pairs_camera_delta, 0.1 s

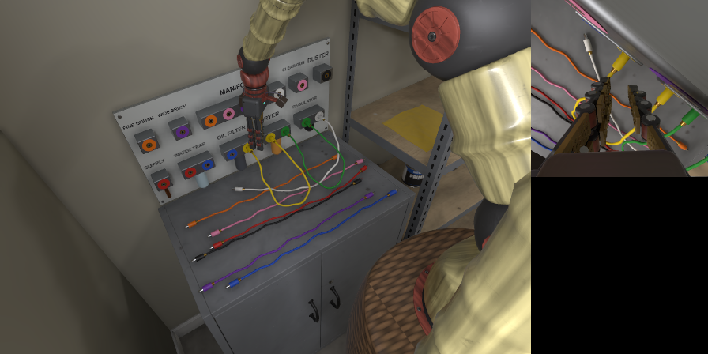R -23 -117 1006, 3 69 72, 34 -68 64, 23. Base. Camera 781, -11 -72 -68

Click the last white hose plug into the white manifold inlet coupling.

position x=-41 y=+25 z=-12 rotation rx=-1.3 ry=-4.9 rz=-4.9 | base forward=+0 left=+0 turn_left=+0.0
